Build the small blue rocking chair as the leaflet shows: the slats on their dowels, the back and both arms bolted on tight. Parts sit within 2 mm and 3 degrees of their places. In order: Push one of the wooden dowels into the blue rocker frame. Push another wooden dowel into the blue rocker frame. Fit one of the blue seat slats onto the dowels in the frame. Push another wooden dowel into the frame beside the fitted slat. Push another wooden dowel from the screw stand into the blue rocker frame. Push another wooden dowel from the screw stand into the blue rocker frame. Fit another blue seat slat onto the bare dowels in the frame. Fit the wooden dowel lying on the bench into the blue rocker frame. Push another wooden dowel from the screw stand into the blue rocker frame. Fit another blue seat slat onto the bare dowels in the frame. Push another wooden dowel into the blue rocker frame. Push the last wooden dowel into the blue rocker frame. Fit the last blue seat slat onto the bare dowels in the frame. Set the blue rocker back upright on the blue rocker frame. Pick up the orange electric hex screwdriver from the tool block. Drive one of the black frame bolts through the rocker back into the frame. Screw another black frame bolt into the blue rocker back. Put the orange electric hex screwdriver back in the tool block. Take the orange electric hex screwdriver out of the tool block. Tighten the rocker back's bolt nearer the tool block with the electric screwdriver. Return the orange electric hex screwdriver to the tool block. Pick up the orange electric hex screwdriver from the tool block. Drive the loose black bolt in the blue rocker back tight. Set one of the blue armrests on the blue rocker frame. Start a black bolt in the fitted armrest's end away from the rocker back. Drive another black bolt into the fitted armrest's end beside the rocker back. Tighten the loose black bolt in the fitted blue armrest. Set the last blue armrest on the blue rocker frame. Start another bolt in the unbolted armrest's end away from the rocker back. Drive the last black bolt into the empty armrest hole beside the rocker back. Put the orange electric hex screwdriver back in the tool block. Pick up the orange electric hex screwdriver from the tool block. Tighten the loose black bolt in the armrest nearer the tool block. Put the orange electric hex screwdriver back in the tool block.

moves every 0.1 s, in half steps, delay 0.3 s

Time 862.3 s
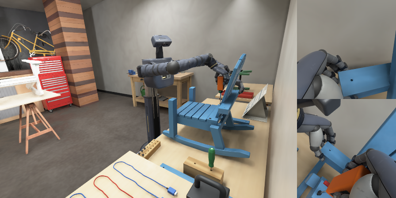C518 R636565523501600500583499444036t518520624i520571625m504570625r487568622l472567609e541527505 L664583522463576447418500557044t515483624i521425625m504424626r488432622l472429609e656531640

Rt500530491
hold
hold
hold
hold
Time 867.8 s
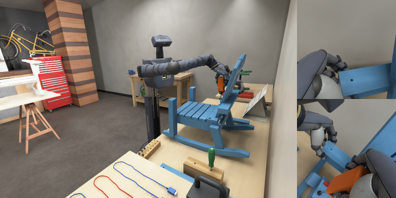C518 R637567523500600501582500443036t518520624i520571625m504570625r487568622l472567609e542528505 L664583522463576447418500558044t515483624i521425625m506424626r487433621l472429609e656531640

L504502499t500501500i500499500m500499500r500498500l500498500
Lt500502500i500497500m500497500r500496500l500497500
Lt500502500i500496500m500496500r500495500l500495500
L501498501t500506499i500493500m500493500r500489500l500490500
L509486511t500512499i500486500m500487500r500485501l501485500
L517474523i500490500m499491500r500485500l501487500
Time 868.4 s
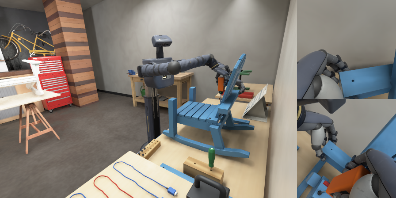C518 R637567523499600501583501444036t518520624i520571625m504570625r487568622l472567609e543528506 L665583522464576447417500556051t515488625i521422626m505421626r487430621l472426609e656531640

L520466531t500505500m499495499r500489500
L521464532t500499501l500497499e496482533
L521464532i500501500l500498499
L521466530t500498500
L520468528
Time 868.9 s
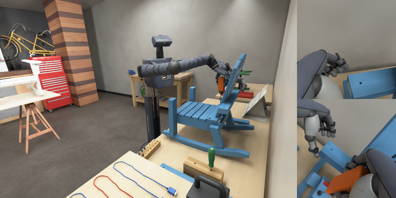C518 R637567523499600501583501444036t518520624i520571625m504570625r487568622l472567609e543528506 L669577528464576446417500556072t515498624i521410626m504411625r487411622l473411609e656528647

L518470527t500499500
L511482517
hold
hold
hold
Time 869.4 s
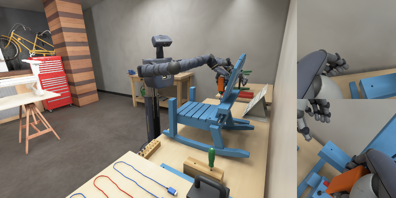C518 R637567523499600501582501443036t518520624i520571625m504570625r487568622l472567609e543528506 L674569535464576446417500556070t515496624i521411626m504411625r487411622l473412610e655527653

hold
R500510500
R500516500
R499518499
R499518499
hold
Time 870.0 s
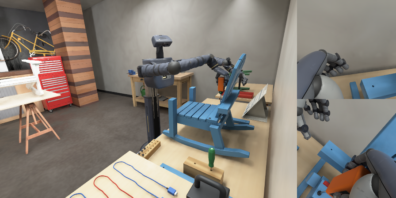C518 R637567523499600500583501444036t518520624i520571625m504570625r487568622l472567609e543528506 L674569535464576447417500556070t515495624i521411626m504411625r487411622l473412610e655527653

L503502497
R500518497
R500520497
hold
hold
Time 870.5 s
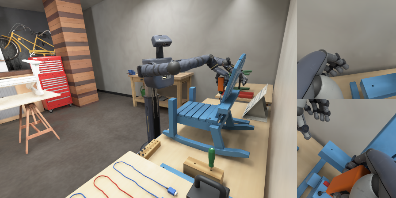C518 R637567523500600500583500444036t518520624i520571625m504570625r487568622l472567609e543528506 L674569535464576447417500556070t515495625i521411626m504411625r487411622l473412610e655527653

hold
R500520497
hold
hold
R500520497
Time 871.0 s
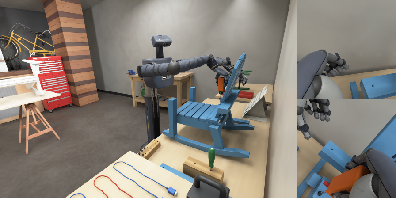C518 R637567523500600500583500444036t518520624i520571625m504570625r487568622l472567609e543528506 L674569535464576446417500556070t515495624i521411626m504411625r487411622l473412610e655527653

hold
hold
R499520499
hold
R500520497
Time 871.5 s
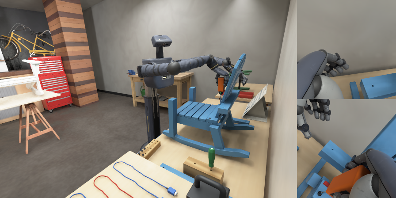C518 R637568523500600500583500444036t518520624i520571625m504570625r487568622l472567609e543529506 L674569535464576446417500556070t515495625i521411626m504411625r487411622l473412610e655527653

hold
hold
R500520497
hold
hold
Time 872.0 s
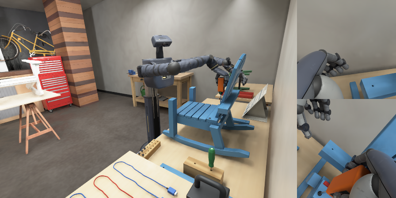C518 R637568523500600500583500444036t518520624i520571625m504570625r487568622l472567609e543529506 L674569535464576446417500556070t515495625i521411626m504411625r487411622l473412610e655527653

R500520497
hold
hold
R499520499
hold
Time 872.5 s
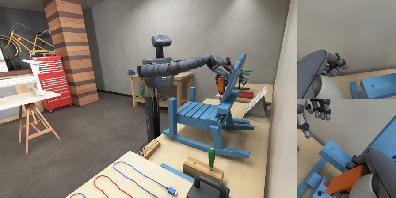C518 R637568523500600500583500444036t518520624i520571625m504570625r487568622l472567609e543529505 L674569535464576446417500556070t515495624i521411626m504411625r487411622l473412610e655527653

R500520497
hold
R500520497
Rt507532491i499486497r501493498
Rt527533492i499494498
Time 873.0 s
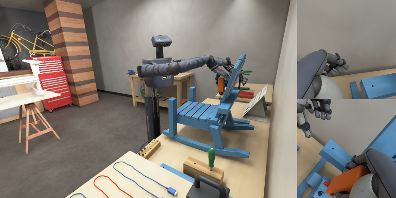C518 R637569523500600500583500444036t518520624i520571625m504570625r487568622l472567609e543529505 L674569535464576446417500556070t515495624i521411626m504411625r487411622l473412610e655527653

Rt535531494i499498499m496487497
R497504497t530530494r501494498
R500496497t527531492i498492498m498484496
R503496497t526534490i498490497m498483495
hold
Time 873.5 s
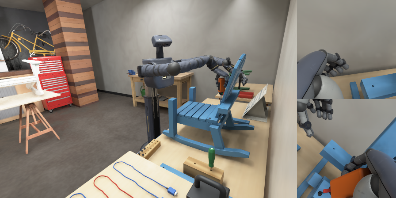C518 R637569523499600500584501446037t502519623i522567624m506575626r487569622l472567609e542529505 L674569535464576446417500556070t515495625i521411626m504411625r487411622l473412610e655527653

hold
Rm496484496
hold
Rt528532492i498492498r500496499
R499496499
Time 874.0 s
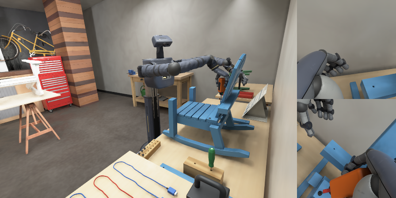C518 R637569523499600501585501447037t500519622i521566624m507575626r487569622l472567609e542530505 L674569535464576447417500556070t515495625i521411626m504411625r487411622l473412610e655527653

R499496499t527530493i498493498m496485495
Rt527529493
Rt527528494i498494498
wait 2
R497494500499494501500t527530493e500492500
R497494500499478501500e489496492
R497494500499472501500t527531492i499492498m497482494
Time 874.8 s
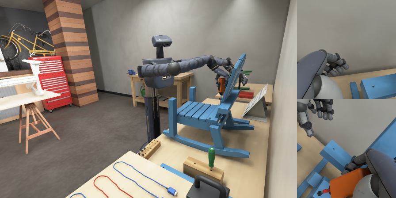C518 R637569523499600501585501447038t500519622i521567624m506576626r486569622l472567609e542529505 L674569535464576447417500556070t515495625i521411626m504411625r487411622l473412610e655527653

R497494500500470500500t525533491i499490498
R499494501499468499500t524534490i499488497m499481494
R497496500499468499500i499486496
R496496501499468499500m500483494r500499500
R497496503500468500500t516532490i499486496
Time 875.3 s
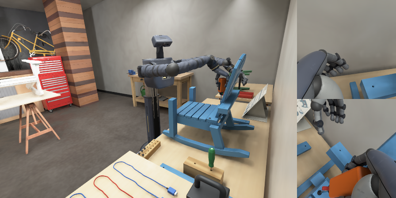C518 R637569523498600501596502471039t510519624i520569625m504576626r486567621l472567609e539531502 L674569535464576447417500556070t515495625i521411626m504411625r487411622l473412610e655527653

R499496501500466500500t513531491m500485495r500501501
R499496501499468499500t510529491m500486495e499506499
R499496501499482499500
Rt505526492i500485496m501489496r500499500
Rt504525493i500486497
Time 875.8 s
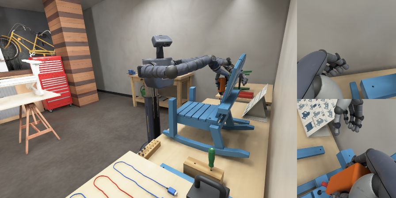C518 R637568523498600500600502505037t523520625i520571625m503572626r486565621l472567609e537534501 L674569535464576447417500556070t515495624i521411626m504411625r487411622l473412610e655527653

Rt502525493m501490496r501497499
R497492500t501525493r501497499
R493476493500506500500
R484460484500512500500t500525493
R472464469500524500500t497525493i500485496
R460484452501534499500t494526493i500484496r501499500e459482473
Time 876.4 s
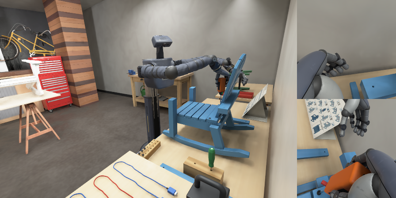C518 R636568523498600499599502510036t525520624i520572626m503571626r487564621l472567609e537534500 L674569535464576447417500556070t515495625i521411626m504411625r487411622l473412610e655527653

R456494442501538499500
R455496441501538501500t493527492m501490496
R455496443501536501500
R456494445500536500500
R456494445500538500500t493527492
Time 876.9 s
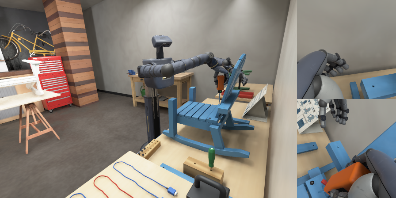C518 R628562512499600500599501484036t526521624i519572625m503571625r487564621l472567609e527530494 L674569535464576447417500556070t515495624i521411626m504411625r487411622l473412610e655527653

R455494443500538500500t493528492m501489496r501497499
R455494443500536500500t493528492i501484496e463486486
R455494443500536500500t493528492
R456494445500538500500
R456496445501538501500
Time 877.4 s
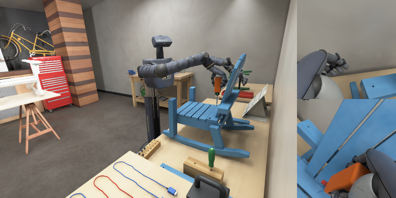C518 R616562497500600501587501452036t523520624i519571625m503571625r487565622l472567609e516528489 L674569535464576447417500556070t515495625i521411626m504411625r487411622l473412610e655527653

R457494443501536501500
R456494442500536500500t495528492i500486496m501488496r501497499
R456494445500538500500
R455494443500538500500e476488496
R456494445499536501500
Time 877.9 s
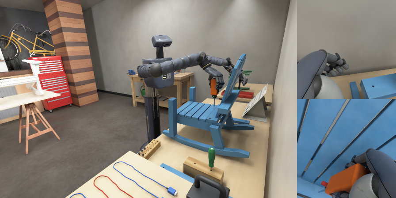C518 R605561482500600502566502425037t520520625i520571625m503572625r487566622l472567609e508527487 L674569535464576447417500556070t515495625i521411626m504411625r487411622l473412610e655527653

R460498449499534501500
R474516469500522500500t497530491
R487530484500510500500
R496524496
hold
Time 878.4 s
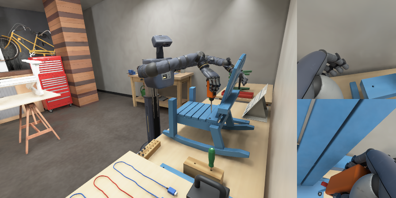C518 R594561468501600502539501408037t518519625i520570625m503572626r487566622l472567609e503527486 L674569535464576447417500556070t515495625i521411626m504411625r487411622l473412610e655527653

hold
hold
hold
hold
R500496503
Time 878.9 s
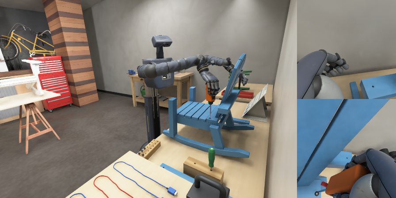C518 R593565466501600502537501407037t518519625i520570625m503572626r487566622l472567609e503528486 L674569535464576447417500556070t515495625i521411626m504411625r487411622l473412610e655527653

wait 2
R500498503
Rt499530491m501487495
hold
R503504503500500506500
R507508507500500508500
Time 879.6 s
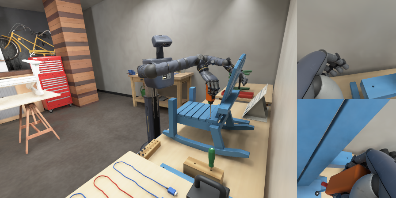C518 R593565467501600502537501407037t518519625i520570625m503572626r487566622l472567609e503528486 L674569535464576447417500556070t515495625i521411626m504411625r487411622l473412610e655527653

R507508507
R503504503500500503500
hold
hold
Rt500531491i499486497
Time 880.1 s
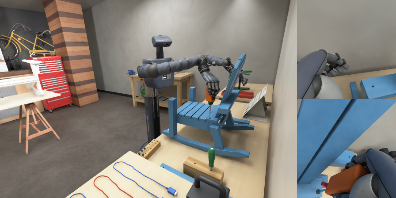C518 R594567468497600502537503407037t518519625i520570625m504572626r487566622l472567609e506528486 L674569535464576447417500556070t515495625i521411626m504411625r487411622l473412610e655527653

hold
hold
R499498499
R497500497
R497502497t499529492i500487497r500497499
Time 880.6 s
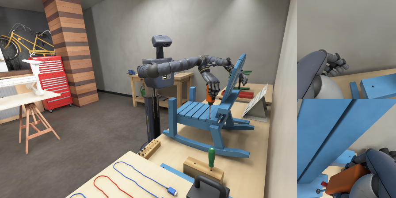C518 R594567468496600502537503407037t518519625i520570625m504572626r487566622l472567609e506528486 L674569535464576447417500556070t515495625i521411626m504411625r487411622l473412610e655527653

R499502499
R500504500
R501506501
R499508501
R499508501
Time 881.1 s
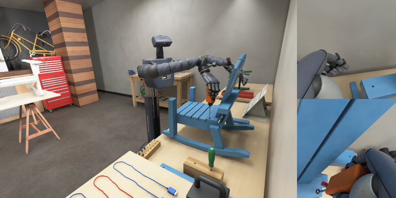C518 R594568467496600502537503407037t518519625i520570625m504572625r487566622l472567609e505529486 L674569535464576447417500556070t515495625i521411626m504411625r487411622l473412610e655527653

hold
hold
hold
R501508499
R501506499
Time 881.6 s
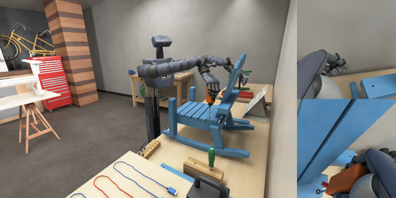C518 R594568467497600502537503407037t519519625i520570625m504572625r487566621l472567609e505529486 L674569535464576447417500556070t515495624i521411626m504411625r487411622l473412610e655527653

hold
R499506501t498530491r501498500
R497506503
R496506501
hold
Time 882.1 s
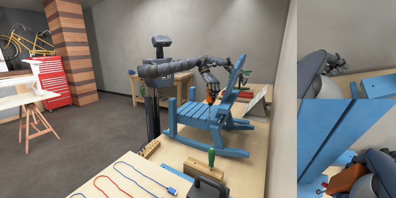C518 R594568467497600502537503407037t518519625i520570625m504572625r487566621l472567609e506529486 L674569535464576447417500556070t515495625i521411626m504411625r487411622l473412610e655527653

R496506499
R497506497
R499506496t499530491i500486497r500496499
R501506496
R503506497
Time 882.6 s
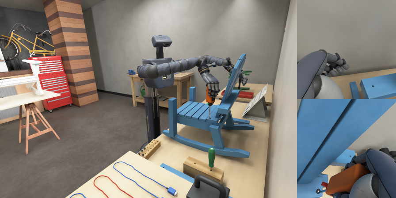C518 R593568467497600502537503407037t518519625i520571625m504572625r487567622l472567609e505529486 L674569535464576447417500556070t515495625i521411626m504411625r487411622l473412610e655527653

R501506501
hold
hold
R499506501
hold
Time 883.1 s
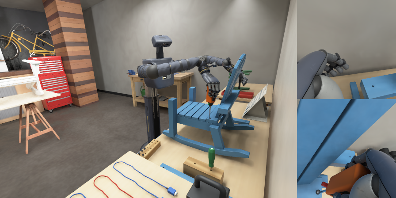C518 R594568467497600502537503407037t518520625i520571626m504572625r486565622l472567609e505529486 L674569535464576447417500556070t515495625i521411626m504411625r487411622l473412610e655527653

hold
hold
R499496499
R499488499
R500480500
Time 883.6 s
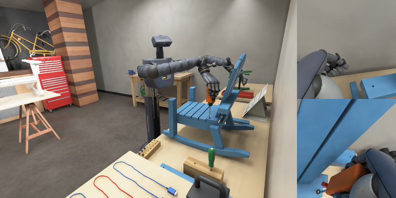C518 R594568467497600502537503407037t518520625i520571626m504572625r486565622l472567609e505529486 L674569535464576447417500556070t515495625i521411626m504411625r487411622l473412610e655527653

R500476503
hold
R499492501
Rt498529491r501498500
hold
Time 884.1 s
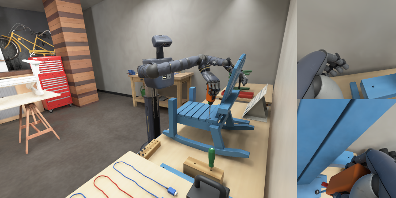C518 R594565467496600502537503407037t518520625i520571626m504572625r486565622l472567609e506528486 L674569535464576447417500556070t515495625i521411626m504411625r487411622l473412610e655527653

hold
hold
R500504503500500497500
R499510504499500496500e492504497
R499510504e496500499
